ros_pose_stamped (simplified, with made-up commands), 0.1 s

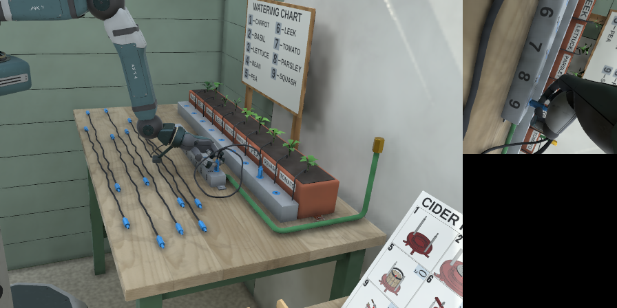R 383 -570 876, -13 -88 -45, 99 -15 1, 1, tips 17 35 105, 19 57 107, 6 44 63. Base. Camera -662 -1162 1427, 81 43 -39, 49 -87 6
pose: {position: {x: 0.3828, y: -0.5704, z: 0.8759}, orientation: {x: 0.646, y: 0.555, z: -0.394, w: 0.345}}
gripper: {position: 0.0006}
thumb: {thumb_x: 0.0169, thumb_y: 0.0351, thumb_z: 0.1051}
index: {index_x: 0.0185, index_y: 0.0570, index_z: 0.1072}
middle: {middle_x: 0.0065, middle_y: 0.0444, middle_z: 0.0631}
base: {forward: 0.0000, left: 0.0000, turn_left: 0.000}

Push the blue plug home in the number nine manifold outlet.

pose: {position: {x: 0.3802, y: -0.5691, z: 0.8659}, orientation: {x: 0.647, y: 0.555, z: -0.395, w: 0.342}}
gripper: {position: 0.0000}
thumb: {thumb_x: 0.0207, thumb_y: 0.0553, thumb_z: 0.0926}
index: {index_x: 0.0235, index_y: 0.0368, index_z: 0.0933}
middle: {middle_x: 0.0065, middle_y: 0.0443, middle_z: 0.0635}
base: {forward: -0.0001, left: 0.0000, turn_left: -0.001}
